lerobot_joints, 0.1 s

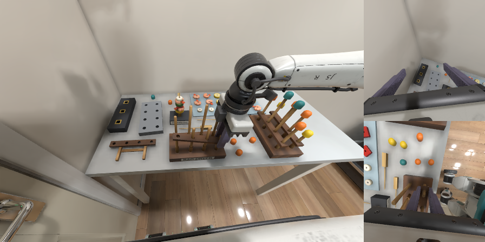R joints 107 48 -104 122 -82 81 -14, 377 -173 87, 3 2 -100, -100 6 -3, 26. L joints 142 0 -125 38 117 -94 51, 609 156 484, 52 24 -82, 42 -91 0, 128. Torso joints 352. Camera 146 -9 461, 67 -8 -73, -11 -99 0
{"right_j1.pos": 107.4, "right_j2.pos": 47.6, "right_j3.pos": -104.3, "right_j4.pos": 122.4, "right_j5.pos": -81.8, "right_j6.pos": 81.3, "right_j7.pos": -13.5, "right_grip.pos": 20, "left_j1.pos": 142.4, "left_j2.pos": 0.5, "left_j3.pos": -124.9, "left_j4.pos": 37.8, "left_j5.pos": 117.0, "left_j6.pos": -93.8, "left_j7.pos": 50.6, "left_grip.pos": 100, "t1.pos": 352.2}

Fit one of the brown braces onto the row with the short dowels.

{"right_j1.pos": 105.2, "right_j2.pos": 47.0, "right_j3.pos": -105.8, "right_j4.pos": 122.2, "right_j5.pos": -84.1, "right_j6.pos": 79.6, "right_j7.pos": -13.1, "right_grip.pos": 0, "left_j1.pos": 141.9, "left_j2.pos": 0.0, "left_j3.pos": -125.0, "left_j4.pos": 36.4, "left_j5.pos": 117.0, "left_j6.pos": -94.1, "left_j7.pos": 50.0, "left_grip.pos": 100, "t1.pos": 350.9}
